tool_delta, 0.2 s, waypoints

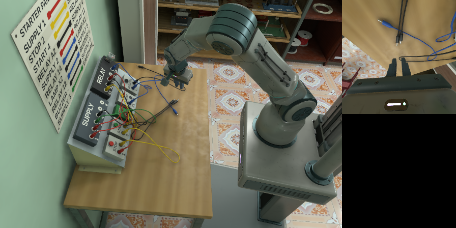R 83 799 828, 14 95 26, -87 0 49, 13. Base. Camera 1692, 4 77 64, 100 -6 0

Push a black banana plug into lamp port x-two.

R513491552505494515500 B500500500
